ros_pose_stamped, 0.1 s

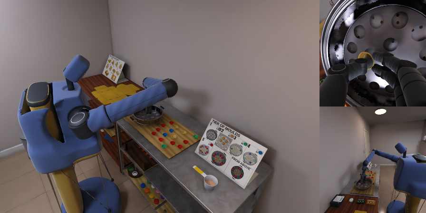R 678 199 71, 7 23 -97, -32 -92 -24, 0, tips 0 -10 176, 15 8 177, -15 8 177. Base. Camera 60 -1252 1093, 39 76 -52, 90 -44 2
pose: {position: {x: 0.6778, y: 0.1986, z: 0.0709}, orientation: {x: -0.979, y: 0.166, z: -0.018, w: 0.120}}
gripper: {position: 0.0000}
thumb: {thumb_x: 0.0000, thumb_y: -0.0099, thumb_z: 0.1765}
index: {index_x: 0.0152, index_y: 0.0076, index_z: 0.1769}
middle: {middle_x: -0.0152, middle_y: 0.0079, middle_z: 0.1769}
base: {forward: 0.0000, left: 0.0000, turn_left: 0.000}

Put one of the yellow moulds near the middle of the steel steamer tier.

pose: {position: {x: 0.6815, y: 0.2034, z: 0.0556}, orientation: {x: -0.979, y: 0.166, z: -0.018, w: 0.120}}
thumb: {thumb_x: 0.0000, thumb_y: -0.0064, thumb_z: 0.1751}
index: {index_x: 0.0152, index_y: 0.0046, index_z: 0.1754}
middle: {middle_x: -0.0152, middle_y: 0.0044, middle_z: 0.1752}
